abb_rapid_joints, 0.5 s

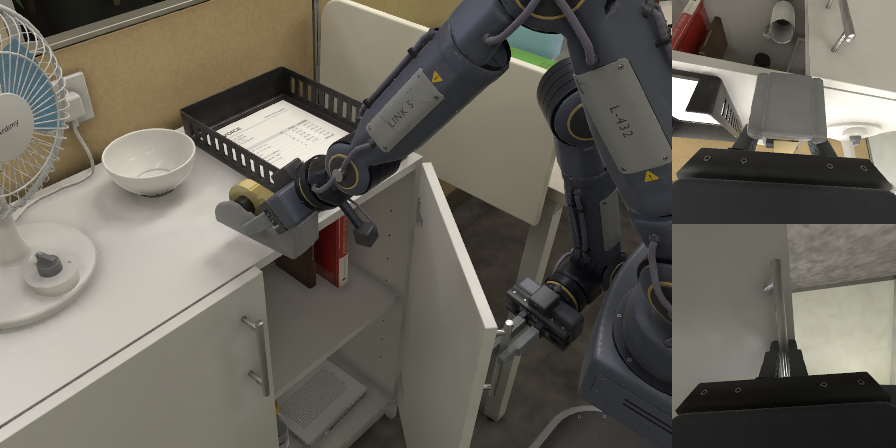R joints -45 99 -16 114 -35 -91 -10, 267 172 693, 15 95 -26, -99 16 0, 12. L joints -4 33 -26 109 -15 -10 5, 579 340 874, 70 10 -71, -14 99 0, 58. Torso joints 467. Camera 8 794 1450, 54 -56 -63, -72 -70 0
T_ROB_R: MoveAbsJ [-44.8,99.3,-16.0,114.1,-35.0,-91.5,-9.7], vmax, fine, tool0;
T_ROB_R: g_MoveTo 11.7;
T_ROB_L: MoveAbsJ [-4.4,33.1,-26.1,108.9,-15.3,-10.3,4.9], vmax, fine, tool0;
T_ROB_L: g_MoveTo 57.9;
Set_torso [467.3];

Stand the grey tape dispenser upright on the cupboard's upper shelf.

T_ROB_R: MoveAbsJ [-45.0,99.4,-15.7,113.9,-35.0,-91.3,-9.8], vmax, fine, tool0;
T_ROB_R: g_MoveTo 0.0;
T_ROB_L: MoveAbsJ [-0.6,30.1,-25.6,130.4,-21.2,-29.4,-0.8], vmax, fine, tool0;
T_ROB_L: g_MoveTo 47.9;
